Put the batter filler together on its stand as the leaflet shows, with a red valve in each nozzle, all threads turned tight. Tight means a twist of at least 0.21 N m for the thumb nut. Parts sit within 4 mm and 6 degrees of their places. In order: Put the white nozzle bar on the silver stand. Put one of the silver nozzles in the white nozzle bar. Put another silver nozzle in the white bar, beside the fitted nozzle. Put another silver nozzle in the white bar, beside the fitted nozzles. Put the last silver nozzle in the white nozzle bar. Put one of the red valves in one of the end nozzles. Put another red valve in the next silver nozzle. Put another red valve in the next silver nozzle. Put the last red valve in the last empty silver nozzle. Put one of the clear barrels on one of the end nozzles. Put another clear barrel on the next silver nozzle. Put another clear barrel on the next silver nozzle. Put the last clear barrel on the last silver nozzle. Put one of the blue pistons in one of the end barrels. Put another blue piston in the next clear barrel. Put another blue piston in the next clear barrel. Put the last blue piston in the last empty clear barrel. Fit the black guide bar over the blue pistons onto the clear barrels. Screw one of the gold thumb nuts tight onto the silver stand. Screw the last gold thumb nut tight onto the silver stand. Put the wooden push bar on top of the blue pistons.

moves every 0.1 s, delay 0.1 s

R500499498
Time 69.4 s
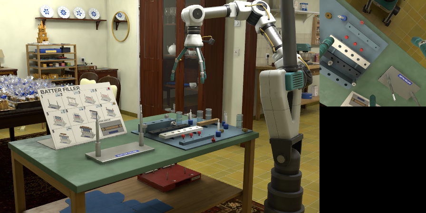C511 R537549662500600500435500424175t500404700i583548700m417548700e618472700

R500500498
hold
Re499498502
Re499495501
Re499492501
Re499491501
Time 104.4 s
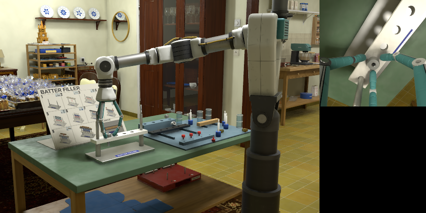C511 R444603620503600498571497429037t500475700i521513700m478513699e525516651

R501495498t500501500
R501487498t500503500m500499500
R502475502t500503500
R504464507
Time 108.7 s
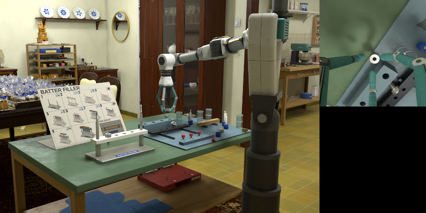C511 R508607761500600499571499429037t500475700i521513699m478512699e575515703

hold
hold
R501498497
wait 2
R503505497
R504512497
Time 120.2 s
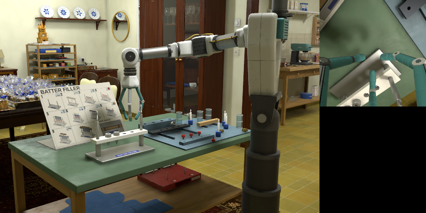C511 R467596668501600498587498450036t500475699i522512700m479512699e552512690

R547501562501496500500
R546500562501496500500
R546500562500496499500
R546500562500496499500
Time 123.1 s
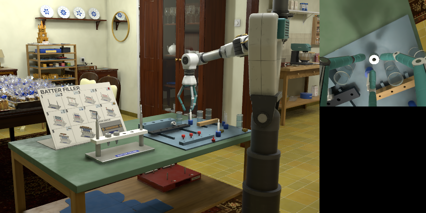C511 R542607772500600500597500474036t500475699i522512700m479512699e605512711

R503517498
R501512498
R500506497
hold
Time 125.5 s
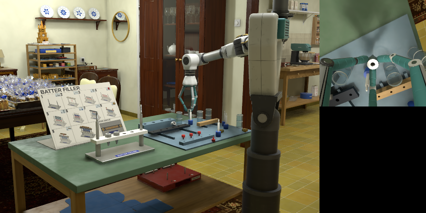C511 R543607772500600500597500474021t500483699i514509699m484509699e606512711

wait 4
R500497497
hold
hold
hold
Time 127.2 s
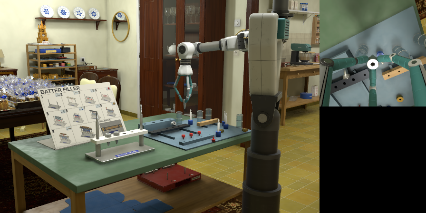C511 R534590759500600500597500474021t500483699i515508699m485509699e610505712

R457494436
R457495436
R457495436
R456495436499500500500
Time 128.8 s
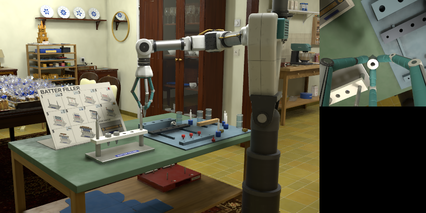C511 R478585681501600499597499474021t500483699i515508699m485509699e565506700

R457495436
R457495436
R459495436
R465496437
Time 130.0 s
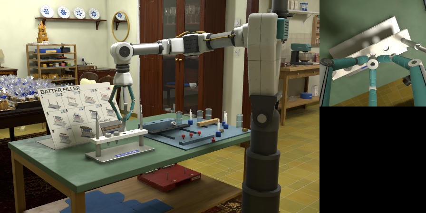C511 R459589634501600500597499474021t500483699i514508699m485509699e538510676

hold
hold
hold
hold
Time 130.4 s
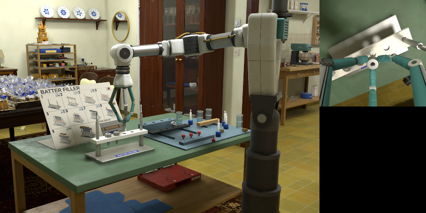C511 R460591633501600499597499474021t500483699i514508699m485509699e538511676

hold
R501499499
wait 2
R500501499
R500502500501500499500
R500505500
R501507499
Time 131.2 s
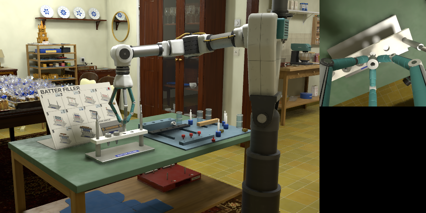C511 R460591634501600499597499474021t500483699i514508699m485509699e538511676

R501511499
R501515499
R501520499
R500524499
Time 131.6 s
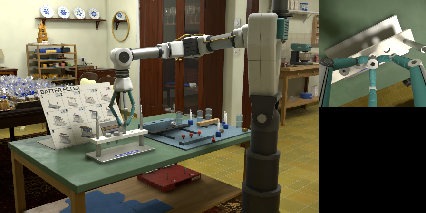C511 R460595634502600499597498474021t500483699i514508699m485509699e537512675

R500522499
R501517499
R501509498
hold
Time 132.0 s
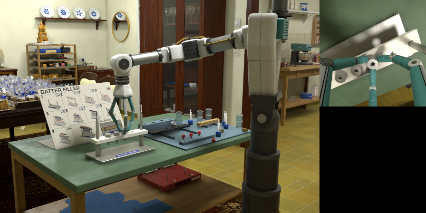C511 R460602634502600499597498474021t500483699i514508699m485509699e537516674

hold
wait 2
Rt500504499i493496498m507496498
Rt500499500i500500501m500500501
Ri501500500m499501500
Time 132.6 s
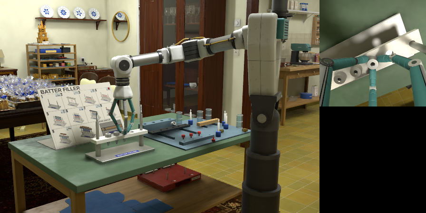C511 R460603634502600499597498474022t500483699i515508699m484509699e537516673

Rt500499500i501501500m499501500
Rt500498500i502501499m498501499
Rt500497500
Rt500495500i505503500m496502500
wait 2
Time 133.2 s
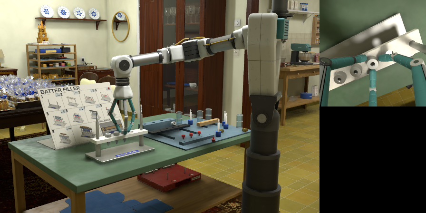C511 R460603634502600499597498474030t500478699i518511699m481511699e537516674

Rt500499500
R500492499
R500479499
R497467504501498500500
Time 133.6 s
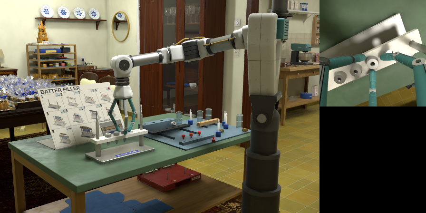C511 R460602634502600499597498474036t500476699i521512700m479512699e537516674

R490462513502495500500
R486463523504491500500
R484468531505488500500
R487473536506486500500
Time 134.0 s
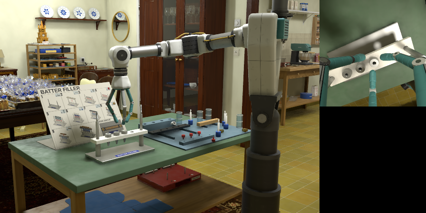C511 R457591639502600502598499480036t500476699i521512700m479512699e537511674

R493478539507484500500
R501483541508483500500
R509488542508481500500
R518493543509479500500
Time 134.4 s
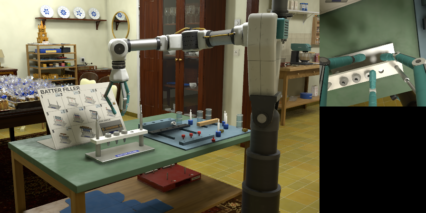C511 R454585652501600509600500497036t500476699i521512700m479512699e537505676

R527499543509478500500
R535504543510477500500
R541508543510477500500
R545510544509477500500
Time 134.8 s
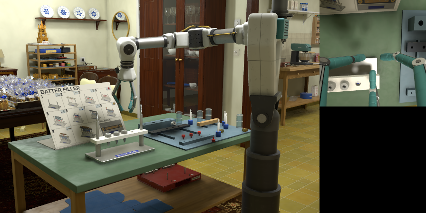C511 R462585667497598519598499521036t500476699i521512700m479512699e545502685

R548512544509478499500
R549513544509478499500e552495536
R549513544509478499500
R549513544510478499500t500499501i501500500
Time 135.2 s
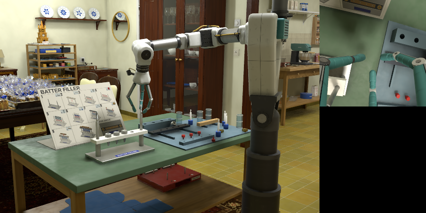C511 R476589682491596527590496544036t500476699i521512700m479512699e560501697

R549513544510478499500
R550513544509478499500
R550513545509477499500
R550513545509477500500
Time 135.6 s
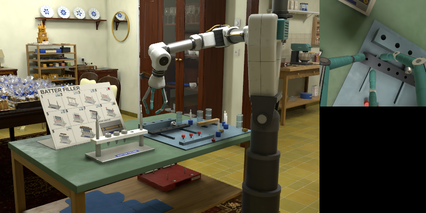C511 R491593697484593534576490564037t500474700i522512700m479512699e578500706

R550513545509477500500
R549513545510478500500e569499511
R549513545510478500500e569497507
R547515542509478500500
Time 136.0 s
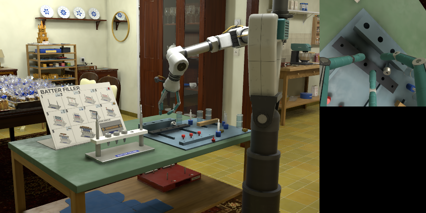C511 R506597712475589538558482579037t500474700i522512700m479512699e600500712

R543519538509479500500
R533523529507483500500
R520526517
R509523507
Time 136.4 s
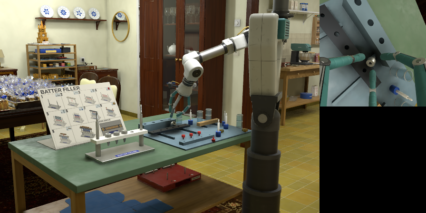C511 R518604724467586540540475588037t500474700i522512700m479512699e618500713

hold
hold
hold
hold
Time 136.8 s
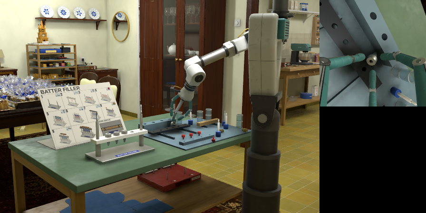C511 R519609725466585540538474589037t500474700i522512700m479512699e620502712

hold
R500505503
R500510507
R499514509
R497515508
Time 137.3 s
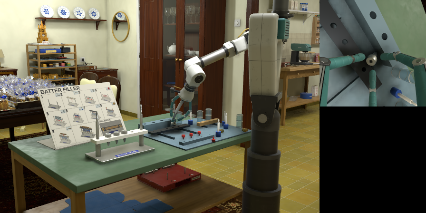C511 R519610726466585540538474589037t500474700i522512700m479512699e619502712

R495515507
R495514506
R496510504
hold
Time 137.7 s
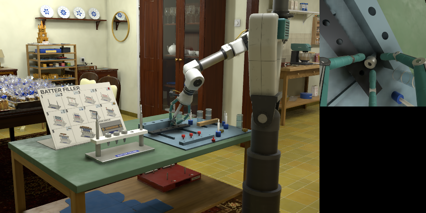C511 R518615729466585540538474589037t500474700i522512700m479512699e616504713

hold
Rt500504500i497499500m502499500
Rt500506500i495498500m504498500
Rt500506500i495498500
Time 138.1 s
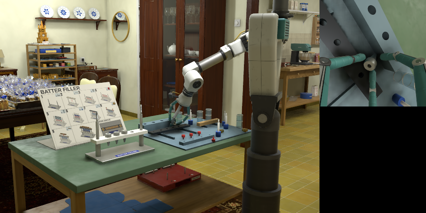C511 R517617730466585540538474589034t500477700i521512700m480512699e615504712

Rt500506500i495497500m504498500
Rt500501499i496497500m500499500
Ri496497500
Ri495497500m500499499
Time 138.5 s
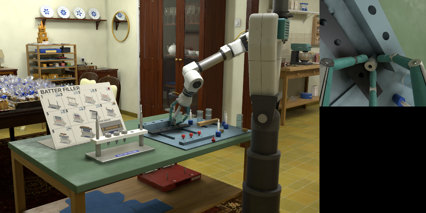C511 R517617730466585540538474589026t500480700i515508700m481511700e615504712

Ri495497500
Ri495497500
Rt500502499i497498498m504498499
Rt500507498i492496496m509495497
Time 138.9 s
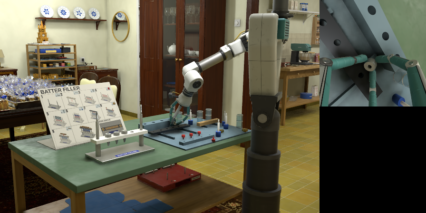C511 R517617730466585540538474589024t500480699i511506700m480511699e615504712

Ri493497497m508495498
Rt500505499
R502496498
R502492497m507494498
R504483495t500505499
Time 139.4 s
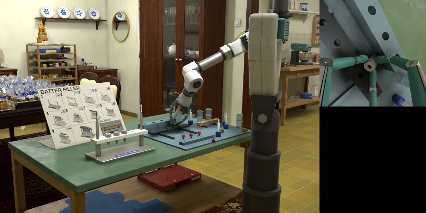C511 R517617730466585540538474589022t500481699i510506699m482511699e615504712

R504476494
R504478495501501500500
hold
Rt500507498i494496498m508494497
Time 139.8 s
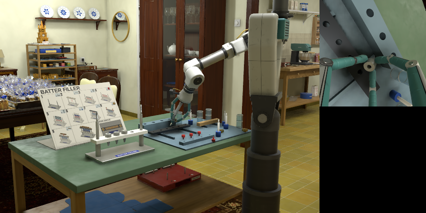C511 R518611729466585540538474589021t500481699i509506699m482511699e619503712

Ri493496497m510493497
Rt500508498
R501498498i493496497
R500496497499500500500
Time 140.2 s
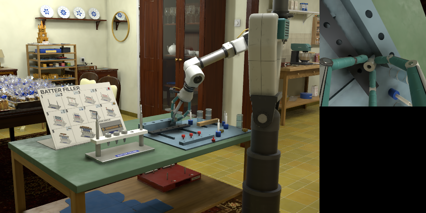C511 R519610729466585541539473588021t500481699i509505699m482510699e619503712

R494485491497502499500m510492497
R486473482494505497500
R474467468491508496500e471491501
R464468456489510495500e457489501
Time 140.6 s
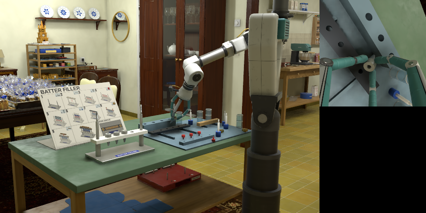C511 R517607727468586539540475588021t500481699i509505699m482510700e618502713

R458471449487511495500
R456473445487511494500
R455474445486512494500
R455474444486512494500
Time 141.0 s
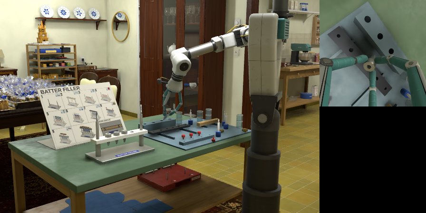C511 R506598712476592530549484586021t500481699i509505699m482510700e603499712

R455474444486512495500
R455474444487512495500i495496498m510492496
R456474445487511495500
R456474445487511495500e446496479
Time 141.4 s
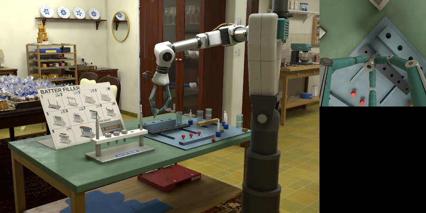C511 R492591694486597519559493580021t500481699i509505699m482510700e584498709

R456475445486511495500
R456475445486512495500
R456475445486512495500
R456475445487512495500
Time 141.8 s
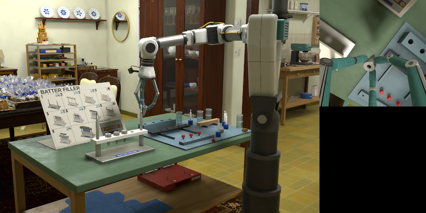C511 R478584677493600505569501573021t500481699i509505699m482510699e566497701

R458478446487512495500
R464483447487512495500
R477496451488511496500
R492511456489509497500i495497498m510491496
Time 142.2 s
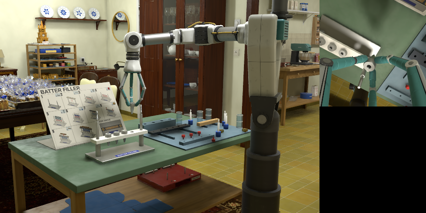C511 R465577659499600491578506562021t500481699i509505699m482510699e551498691

R507526462490508497500
R517536468491507497500
R517538477494505498500
R511534486
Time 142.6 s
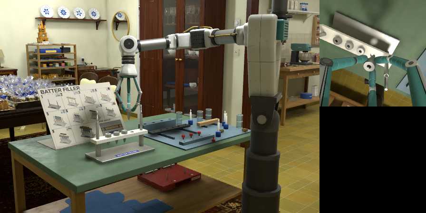C511 R465583646502598480584509554021t500481699i509505699m482510699e548504688

R506522493i496497498m509491496
hold
hold
R501500499
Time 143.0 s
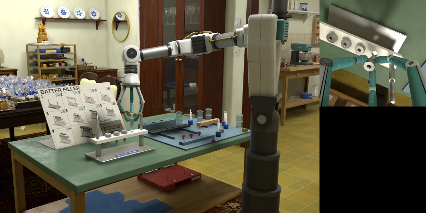C511 R467592642502597477585510551021t500481699i510505699m482510699e549509688

hold
hold
R500501499499498500500
R500503499498497501500i496498499
R500505499498496501500
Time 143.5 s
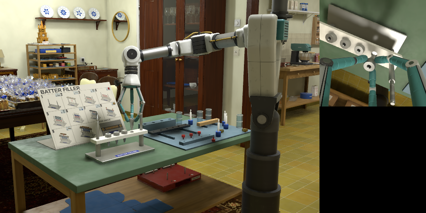C511 R467592642502597477585510551021t500481699i510505699m482510699e549509688

R500507500
R501509499
R501511498
R501513498
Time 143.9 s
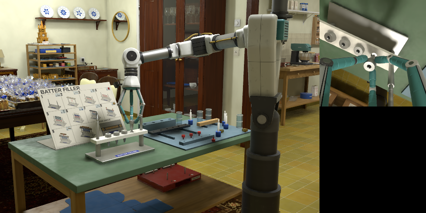C511 R467595643502597475583512554021t500481699i510505699m482510699e550511688

R501514499
R501514499
R501514499
hold
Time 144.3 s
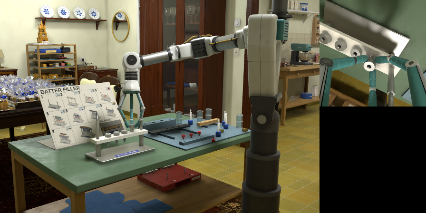C511 R467599643502597475583512554021t500481699i510505699m482510699e550513688

hold
R500501498
hold
hold
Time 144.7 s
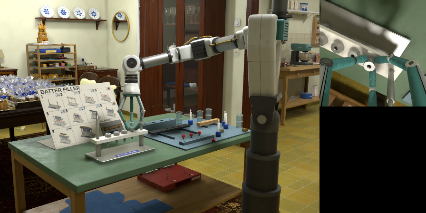C511 R467602643502597475583512554021t500481699i510505699m482510699e549515687

hold
Rt500506498i497498499m506493497
Rt500502499i499499499m502498499
Rt500499500i501500500m499500500
Rt500499500i501501500m499500500
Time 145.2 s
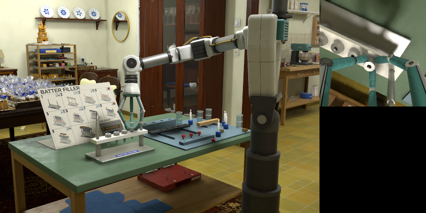C511 R467602642502597475583512554022t500481699i510505699m481510699e549515687

Rt500498500i502501500m499501500
Rt500498500i503502500m498501500
Rt500495500i508504500m496503500
R501499499t500497500i510506500m497502500
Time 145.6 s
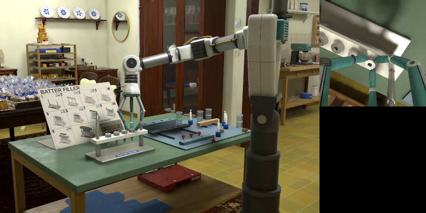C511 R467602642502597475583512554026t500478699i512507699m480511699e549515687

Rt500498500m500501500
hold
Ri504503501
hold
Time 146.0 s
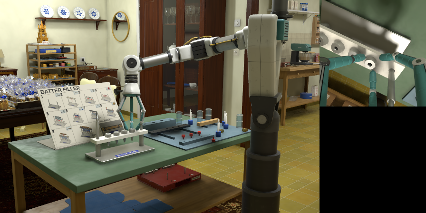C511 R467602642502597475583512554036t500475699i520511698m478513699e549515687

hold
R501485499i504503502
R500471499
R498458501
R496454504i499499499e499476503
R492453512501500500500i498499499
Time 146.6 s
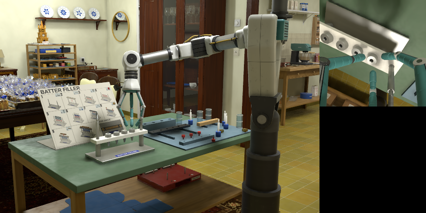C511 R467596643502597475583512554039t500475699i524514700m478513699e550512688

R487456520502500500500
R488462526503500500500
R491468528503500500500
R499475527503500500500
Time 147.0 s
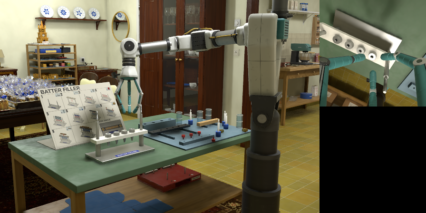C511 R464582648502597477583511554038t500475699i522513699m478513699e549504688

R507481526504500500500
R517489525505500500500t500504499i494496498m505496498
R525497524505499500500t500501500i498499500m501499500
R536506522505499500500t500503499i496498499m503498499
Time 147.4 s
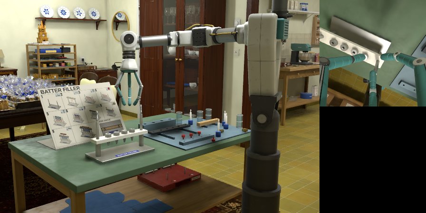C511 R465576657502598481583509555036t500476699i521512699m479512699e551500691

R545515521505499500500t500499501i501501501m499501501
R554523519505500500500t500502499i496498499m504498499
R560529517505500500500t500500501i501500501m499500501
R564532516505500500500t500502500i497498500m503498500
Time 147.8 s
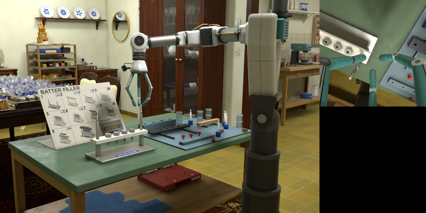C511 R477579665501599486583507556031t500477699i518511699m481511699e562500699

R566533516505499500500t500500501i502501501m499501501
R567534515505499500500t500502499i497498499m503498499
R567534515505499500500t500499500i501500500m499500500
R566534515505500500500t500500501e557504516
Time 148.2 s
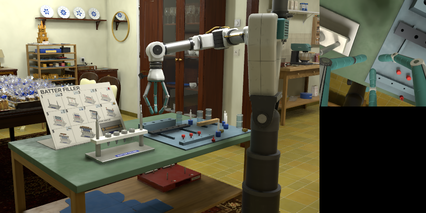C511 R497590671501600492582504556028t500479699i518510699m483510699e579503707

R566535515505500500500t500500501m499501501
R562537514505500500500t500503499i496498499m504498499
R554538512505499500500t500501500i500500501m500500501
R537537508
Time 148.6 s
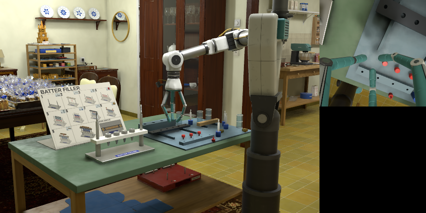C511 R518602677500600497582501557027t500480699i517510699m483510699e597504711

R521533503
R508522500
hold
hold
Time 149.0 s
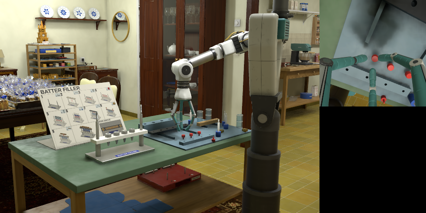C511 R527613679500600500582500557027t500480700i517510700m482510700e603507712

hold
hold
R503506501
R504512503
